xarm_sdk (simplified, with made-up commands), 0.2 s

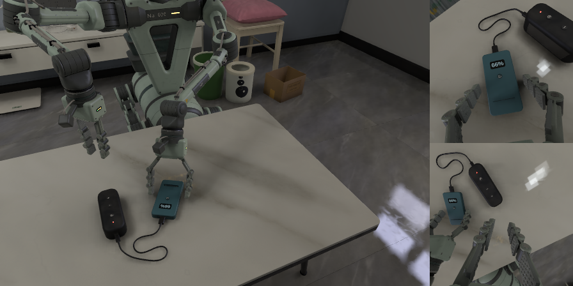R 640 -350 167, 0 0 -100, -70 -71 0, 32. L 734 -190 22, 43 -25 -87, -50 -87 0, 94. Camera 1332 -316 688, -71 32 -62, 40 92 2
right.set_servo_cartesian([640.2, -349.8, 167.4, 179.7, 0.0, -44.8])
right.set_gripper_position(231)
left.set_servo_cartesian([733.6, -189.7, 21.8, 179.8, -30.0, -29.9])
left.set_gripper_position(692)

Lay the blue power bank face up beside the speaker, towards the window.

left.set_servo_cartesian([730.5, -187.7, 29.8, 179.8, -30.0, -29.9])
